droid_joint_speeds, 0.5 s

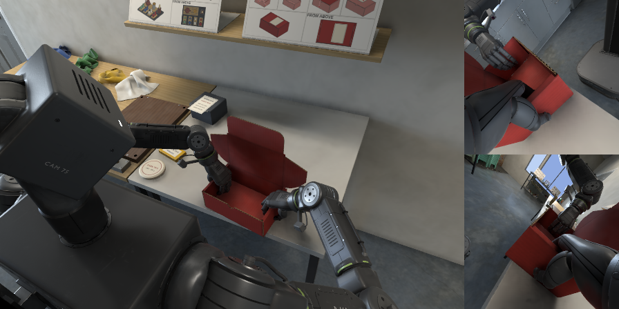R joints 30 41 -44 97 85 -62 -55, 459 -112 30, 2 16 -99, 11 98 16, 11, tips 13 31 102, 18 54 105, 4 55 104, -10 55 101, -23 54 91. L joints 69 35 -92 87 94 -59 -54, 485 96 23, 4 20 -98, 17 96 21, 4, tips 14 -32 103, 18 -48 104, 3 -48 104, -10 -47 102, -23 -45 92. Torso joints 717. Base. Camera -62 -314 817, 62 38 -69, 46 -89 -8

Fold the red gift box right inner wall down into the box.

[0.22, -0.09, -0.24, 0.03, -0.44, -0.25, 0.43, 1.00, 0.001, 0.016, -0.009, -0.001, -0.010, -0.002, 0.000, -0.009, -0.002, 0.000, -0.005, 0.000, 0.000, -0.003, 0.000, 0.00, 0.00, 0.00, -0.01, 0.00, 0.00, -0.01, 1.00, 0.000, 0.000, 0.000, 0.000, 0.000, 0.000, 0.000, 0.000, 0.000, 0.000, 0.000, 0.000, 0.000, 0.000, 0.000, 0.000, 0.000, 0.000, 0.000]
